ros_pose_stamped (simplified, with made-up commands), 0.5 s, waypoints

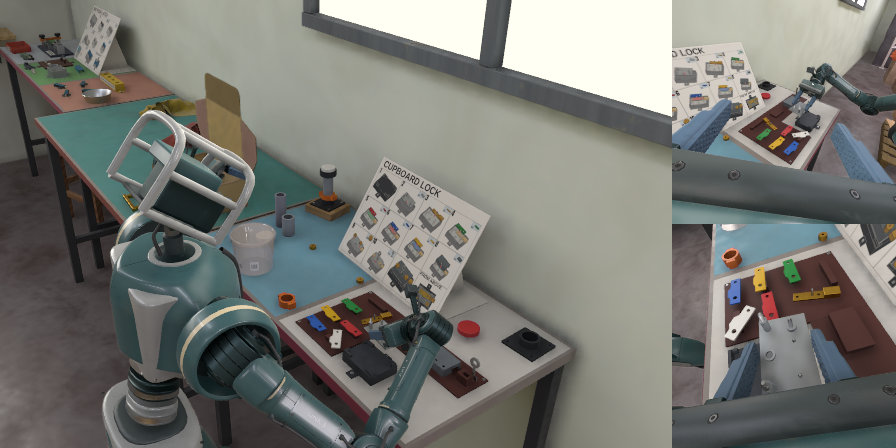R 478 -101 81, 1 82 -58, 100 -1 1, 57. L 290 301 324, 59 -79 -16, -80 -58 -12, 110. Base. Camera -264 -1075 1024, 46 75 -48, 86 -51 2
right_pose: {position: {x: 0.4777, y: -0.1005, z: 0.0811}, orientation: {x: -0.631, y: -0.625, z: -0.329, w: 0.321}}
right_gripper: {position: 0.0574}
left_pose: {position: {x: 0.2905, y: 0.3010, z: 0.3243}, orientation: {x: 0.660, y: -0.382, z: 0.596, w: 0.252}}
left_gripper: {position: 0.1100}
base: {forward: 0.0000, left: 0.0000, turn_left: 0.000}

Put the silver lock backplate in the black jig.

right_pose: {position: {x: 0.4291, y: -0.1140, z: 0.0582}, orientation: {x: -0.600, y: -0.654, z: -0.314, w: 0.338}}
right_gripper: {position: 0.0530}
left_pose: {position: {x: 0.2904, y: 0.3010, z: 0.3241}, orientation: {x: 0.660, y: -0.382, z: 0.596, w: 0.252}}
base: {forward: -0.0002, left: 0.0000, turn_left: 0.000}
